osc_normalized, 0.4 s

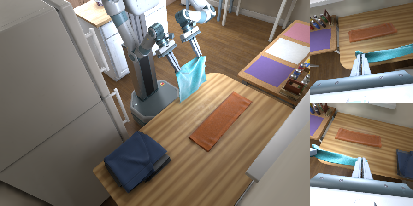R 533 -180 1077, 57 3 -82, 6 -100 0, 5. L 533 25 1061, 57 -4 -82, -6 -100 0, 5. Base. Camera 1173 -855 1882, -53 38 -76, 69 71 -12

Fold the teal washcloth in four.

[0.022, 0.005, -0.068, 0.000, 0.000, 0.000, 0.90, 0.010, 0.006, -0.081, 0.000, 0.000, 0.000, 0.89, 0.000, 0.000, 0.000]
